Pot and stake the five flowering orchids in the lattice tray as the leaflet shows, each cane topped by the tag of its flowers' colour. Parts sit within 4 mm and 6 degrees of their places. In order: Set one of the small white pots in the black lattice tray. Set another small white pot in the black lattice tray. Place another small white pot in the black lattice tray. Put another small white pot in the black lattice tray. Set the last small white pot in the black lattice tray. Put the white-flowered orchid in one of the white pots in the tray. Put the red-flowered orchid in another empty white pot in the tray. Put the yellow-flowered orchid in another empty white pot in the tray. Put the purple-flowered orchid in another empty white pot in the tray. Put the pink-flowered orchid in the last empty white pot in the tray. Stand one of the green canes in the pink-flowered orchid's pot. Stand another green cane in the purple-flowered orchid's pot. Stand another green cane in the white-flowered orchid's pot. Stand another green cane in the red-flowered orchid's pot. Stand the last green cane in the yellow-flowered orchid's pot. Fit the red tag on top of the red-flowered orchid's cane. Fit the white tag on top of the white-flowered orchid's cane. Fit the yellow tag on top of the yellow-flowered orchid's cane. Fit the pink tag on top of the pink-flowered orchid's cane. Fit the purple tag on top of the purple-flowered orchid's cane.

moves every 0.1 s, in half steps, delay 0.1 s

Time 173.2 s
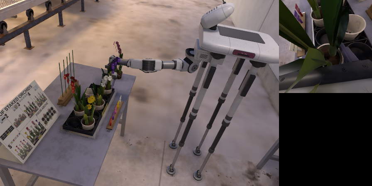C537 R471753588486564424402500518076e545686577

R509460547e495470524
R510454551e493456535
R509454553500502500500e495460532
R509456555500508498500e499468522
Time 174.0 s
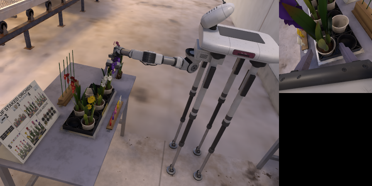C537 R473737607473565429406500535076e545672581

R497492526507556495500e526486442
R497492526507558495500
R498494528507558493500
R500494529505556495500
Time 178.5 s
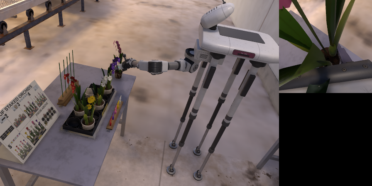C537 R484753666448564557575502567057e554679561

R480426478500470500500e514470493
R470430467500456500500e510484492
R464434458500448500500e504486501
R458438455500444500500e498484510
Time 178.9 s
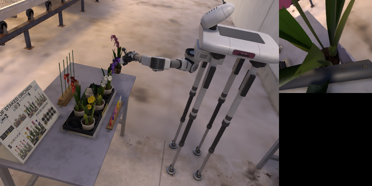C537 R479736659434564539552501586057e557670560

R457444450500442500500e494478519
R451440441500448500500e498472520
R442434435500458502500e504484503
R439434430500474502500e506502489
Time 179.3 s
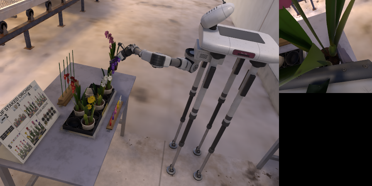C537 R469723647424564513518501598057e556666563

R438436432e515500479
R436438434500506500500e522492474
R438438436500520500500e524490472
R438442434500528500500
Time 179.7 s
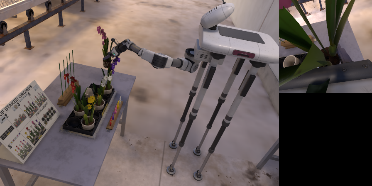C537 R458712635424564512517501599057e559665559

R438446434502534502500
R439458428502532502500
R441474418500528502500
R451496410500520500500
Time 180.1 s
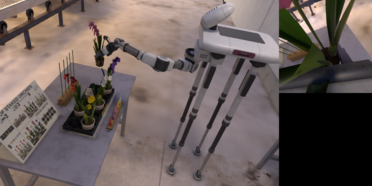C537 R444702618430565531541500591057e562671553

R458516406500510500500
R469538404498500502500
R478554408498492502500
R488566412500484500500
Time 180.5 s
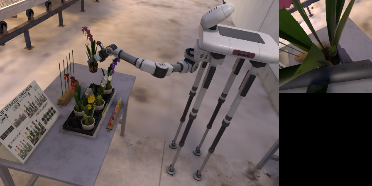C537 R437709598431565532543501590057e562680549

R493572415500478500500
R498576420500476500500
R501576425500476500500
R503570435500478500500
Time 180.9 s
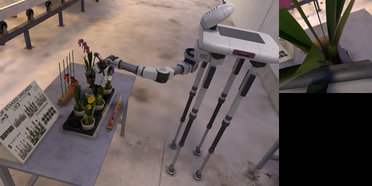C537 R436724581426565521527500596057e566686544

R502556449500480500500
R502530472
hold
hold
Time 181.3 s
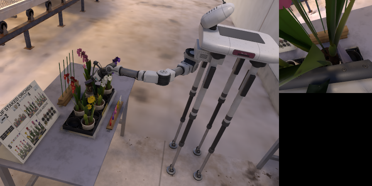C537 R436732574425564514518500598057e568688543

hold
R502528500
R504556501
R504572501498500500500
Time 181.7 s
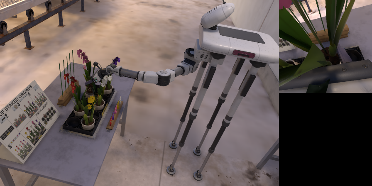C537 R437736574425565514518500598057e568688543

R502568498
R502558500
R502546500
R502532500
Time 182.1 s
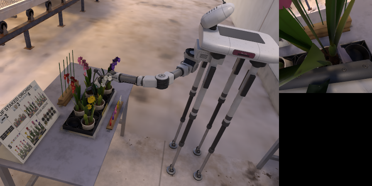C537 R437749574425565513518501598057e567695543

R500520500
R500510500
R500504500
hold
